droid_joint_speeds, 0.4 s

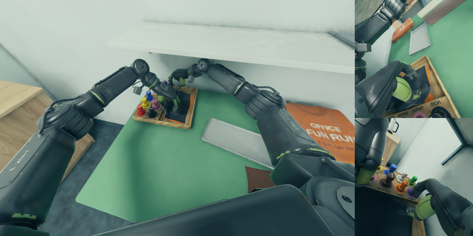R joints 74 30 -67 58 96 -46 -33, 685 -130 78, 19 21 -96, 64 71 29, 32, tips 15 24 124, 24 70 125, 6 70 125, -10 40 66, -21 39 60. L joints 80 7 -75 55 109 -77 -65, 522 -66 72, -1 -5 -100, 32 95 -5, 32, tips 15 -23 124, 24 -70 125, 7 -70 125, -10 -40 66, -21 -39 59. Torso joints 335. Base. Head -12 50. Camera 100 -17 499, 63 -13 -77, -21 -98 0

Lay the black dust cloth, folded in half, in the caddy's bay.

[0.00, 0.00, 0.00, 0.00, 0.00, 0.00, 0.00, 0.67, 0.000, 0.000, 0.000, 0.000, 0.000, 0.000, 0.000, 0.000, 0.000, 0.000, 0.000, 0.000, 0.000, 0.000, 0.000, -0.01, -0.08, -0.02, 0.05, -0.06, 0.05, 0.10, 0.67, 0.000, 0.000, 0.000, 0.000, 0.000, 0.000, 0.000, 0.000, 0.000, 0.000, 0.000, 0.000, 0.000, 0.000, 0.000, 0.000, 0.000, 0.000, 0.000, 0.00, 0.00]
